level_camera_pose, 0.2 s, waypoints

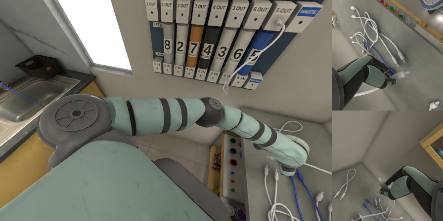R 550 155 186, 1 100 7, 98 1 -20, 2, tips 14 30 104, 13 50 106, 6 38 53. L 488 527 111, 61 64 47, -16 -49 86, 8, tips 13 -28 105, 18 -48 106, 3 -48 105. Base. Head 40 52. Camera 1485, -2 80 60, 100 2 0
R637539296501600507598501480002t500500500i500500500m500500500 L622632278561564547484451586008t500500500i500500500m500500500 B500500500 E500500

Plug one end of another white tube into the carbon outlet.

R637539297501600506598500480000t502526487i505473487 L622632278561564547484451586006t499501500i500500499m500505500
